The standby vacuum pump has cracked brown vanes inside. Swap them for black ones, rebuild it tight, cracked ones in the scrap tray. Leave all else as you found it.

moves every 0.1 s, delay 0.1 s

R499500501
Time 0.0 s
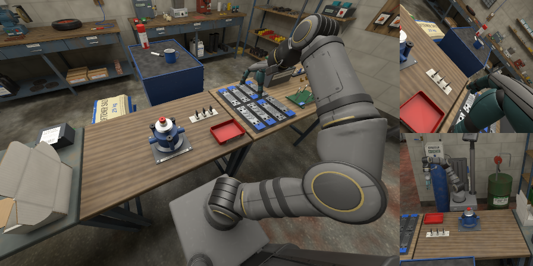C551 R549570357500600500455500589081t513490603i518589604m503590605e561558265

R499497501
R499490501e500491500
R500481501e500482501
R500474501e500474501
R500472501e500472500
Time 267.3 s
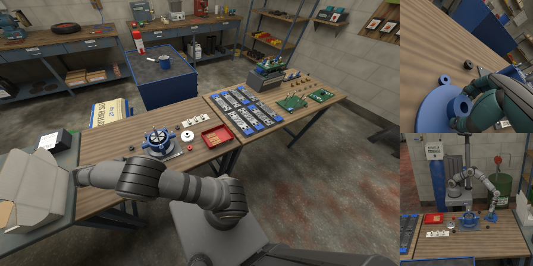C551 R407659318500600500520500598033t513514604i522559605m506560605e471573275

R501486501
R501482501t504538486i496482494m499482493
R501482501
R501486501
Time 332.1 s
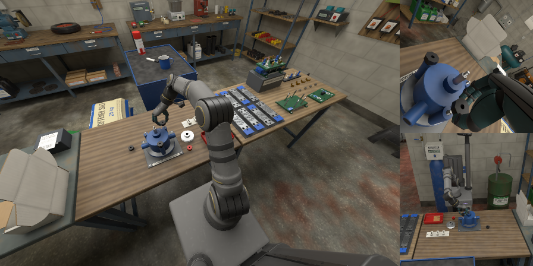C551 R453627368500600501412500453023t512520604i520556605m505555605e512563316

hold
hold
R501501501498499500500
R501502501496499500500
R501504501
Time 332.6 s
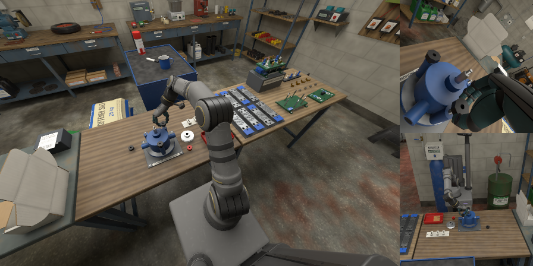C551 R453628369500600500412500453023t512520604i520556605m505555605e512563317

R500505500
R500505500
R500505500
R501505500
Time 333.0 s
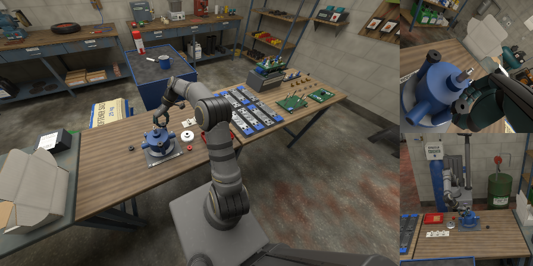C551 R453630368500600497412499452023t512520604i520556605m505555605e511565318

R501505500500504500500
R500503500500523500500
R500501500500545500500
R501501500500562500500
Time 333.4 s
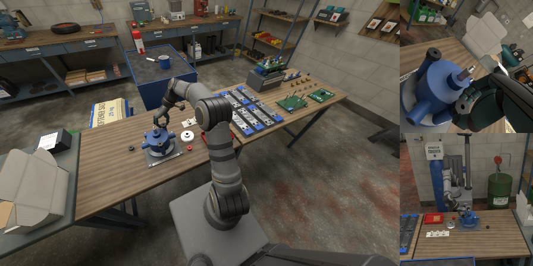C551 R453631368500600497409499458023t511520604i520556605m505555605e512564317

R501501500500569500500
R501501500500570500500
R502502500500568500500t503516496i499493498
R502502500500561500500
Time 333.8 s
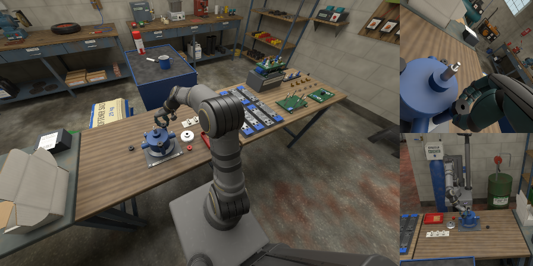C551 R453632369499600498404500527023t511520604i520556605m505555605e514553303

R502501500500554501500
R501501500501548501500
R500501500501546501500
R500501500501547501500
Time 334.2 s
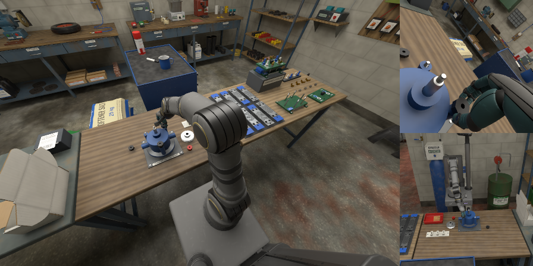C551 R454632369498600498440500580023t512521604i520557605m505556605e511550292

R500501500501549500500
R500501500501554500500
R500501501501562499500
R501501501501568499500e445527493
